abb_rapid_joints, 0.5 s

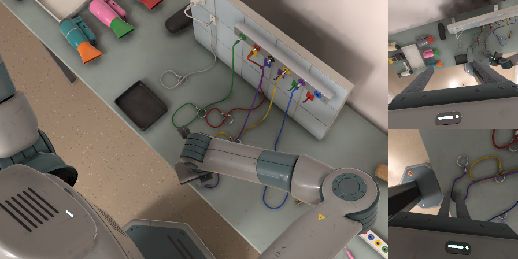R joints 87 2 -112 119 -104 72 -130, 369 71 17, 0 0 -100, 94 -33 0, 16. L joints -18 136 34 81 133 -102 17, 518 453 555, 0 0 -100, 0 -100 0, 128. Torso joints 708. Base. Camera 220 -206 1185, 18 33 -93, 77 -63 -7
T_ROB_R: MoveAbsJ [86.7,1.9,-112.1,119.0,-104.4,72.1,-130.5], vmax, fine, tool0;
T_ROB_R: g_MoveTo 16.2;
T_ROB_L: MoveAbsJ [-18.0,136.4,33.6,80.7,132.7,-102.4,16.9], vmax, fine, tool0;
T_ROB_L: g_MoveTo 128.0;
Set_torso [708.5];
Set_base [0.0,0.0,0.0];

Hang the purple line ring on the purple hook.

T_ROB_R: MoveAbsJ [87.1,1.9,-111.8,119.4,-104.2,72.3,-130.2], vmax, fine, tool0;
T_ROB_R: g_MoveTo 17.7;
